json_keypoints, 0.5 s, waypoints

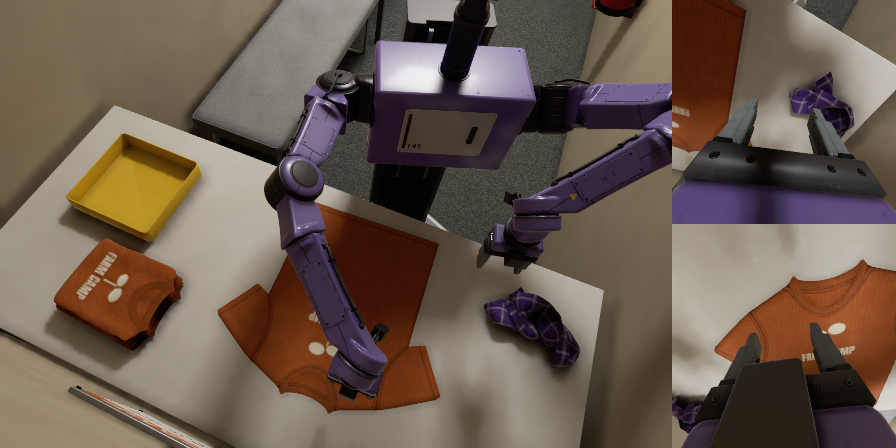R 649 -181 105, 0 0 -100, -33 -94 0, 70. L 394 127 188, 0 1 -100, 13 99 1, 70. Base. Camera 826 -230 1093, -49 0 -87, -5 100 2
{"right": {"points": [649.3, -181.4, 224.9, 664.1, -138.7, 105.0, 634.1, -223.5, 104.9]}, "left": {"points": [393.8, 125.8, 307.7, 400.2, 171.4, 188.1, 388.5, 82.2, 187.3]}, "base": [0.0, 0.0, 0.000]}

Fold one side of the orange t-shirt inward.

{"right": {"points": [652.8, -173.1, 167.9, 666.7, -130.1, 48.0, 638.1, -215.5, 47.9]}, "left": {"points": [286.8, -14.4, 191.5, 299.4, 28.5, 71.4, 275.1, -58.1, 71.6]}}
